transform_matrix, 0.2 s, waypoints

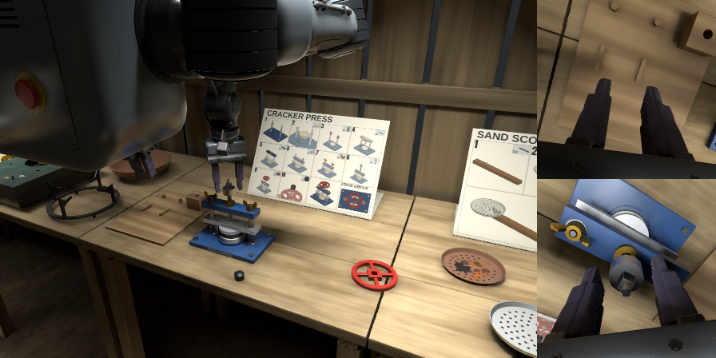R 383 -7 173, 0 0 -100, -62 78 0, 46. L 401 286 153, 30 3 -95, 11 -99 0, 31. Base. Camera -368 -486 595, 82 40 -42, 43 -90 -2
right matrix: -0.782 -0.623 0.003 0.383 -0.623 0.782 -0.001 -0.007 -0.001 -0.002 -1.000 0.173; gripper: 0.046
left matrix: 0.948 0.112 0.297 0.401 0.108 -0.994 0.032 0.286 0.299 0.001 -0.954 0.153; gripper: 0.031
base: 0.000 0.000 0.000

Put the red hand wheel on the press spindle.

right matrix: -0.748 -0.663 0.011 0.384 -0.664 0.748 -0.001 -0.016 -0.008 -0.008 -1.000 0.205; gripper: 0.032
left matrix: 0.948 0.112 0.297 0.402 0.108 -0.994 0.032 0.286 0.299 0.001 -0.954 0.153
